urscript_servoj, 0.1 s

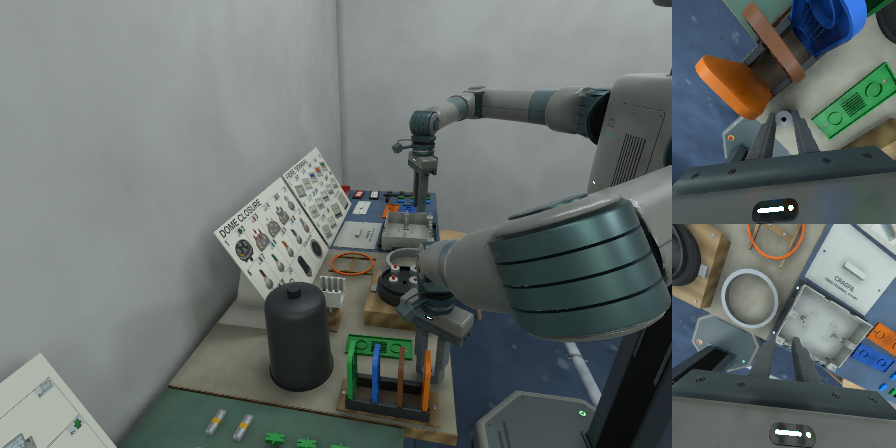R joints 89 59 -94 122 -93 86 44, 505 -302 168, 0 0 -100, 34 -94 0, 30. L joints 91 45 -124 122 -108 62 -40, 473 236 19, 0 0 -100, 85 -53 0, 30. Torso joints 743. Base. Camera 522 797 601, 21 -89 -41, -98 -21 -4
servoj([1.5536, 1.0238, -1.6362, 2.1307, -1.6265, 1.5046, 0.7654]) # right
rq_move(196) # right
servoj([1.5954, 0.7778, -2.1657, 2.1241, -1.8870, 1.0738, -0.7065]) # left
rq_move(196) # left
set_torso([0.743])
set_base([0.000, 0.000, 0.0000])

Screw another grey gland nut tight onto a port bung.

servoj([1.6256, 0.7637, -2.1303, 2.1389, -1.8366, 1.1112, -0.6146]) # left
rq_move(219) # left
set_base([0.000, 0.000, -0.0002])
